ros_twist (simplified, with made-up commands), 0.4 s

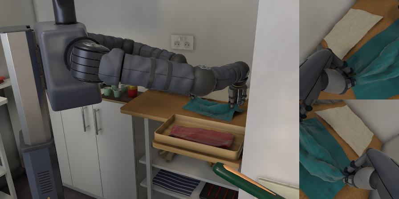R 709 -105 912, 1 2 -100, 66 75 3, 0, tips 15 42 126, 24 53 127, 4 53 127, -13 47 121, -28 49 109. L 615 60 914, 2 2 -100, -92 -38 -3, 0, tips 15 -38 125, 22 -52 126, 4 -51 125, -12 -47 122, -28 -49 109. Base. Camera -102 -1018 1421, 38 85 -37, 91 -42 -3

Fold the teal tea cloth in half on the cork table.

right_twist: {linear: {x: 0.002, y: 0.002, z: 0.007}, angular: {x: -0.01, y: -0.02, z: -0.02}}
right_gripper: {position: 0.000}
right_thumb: {thumb_x: 0.000, thumb_y: 0.000, thumb_z: 0.000}
right_index: {index_x: 0.000, index_y: 0.000, index_z: 0.000}
right_middle: {middle_x: 0.000, middle_y: 0.000, middle_z: 0.000}
right_ring: {ring_x: 0.000, ring_y: 0.000, ring_z: 0.000}
right_little: {little_x: 0.000, little_y: 0.000, little_z: 0.000}
left_twist: {linear: {x: -0.001, y: 0.000, z: 0.005}, angular: {x: 0.00, y: 0.00, z: 0.00}}
left_gripper: {position: 0.000}
left_thumb: {thumb_x: 0.000, thumb_y: 0.000, thumb_z: 0.000}
left_index: {index_x: 0.000, index_y: 0.000, index_z: 0.000}
left_middle: {middle_x: 0.000, middle_y: 0.000, middle_z: 0.000}
left_ring: {ring_x: 0.000, ring_y: 0.000, ring_z: 0.000}
left_little: {little_x: 0.000, little_y: 0.000, little_z: 0.000}
cmd_vel: {linear: {x: 0.000, y: 0.000}, angular: {z: 0.000}}
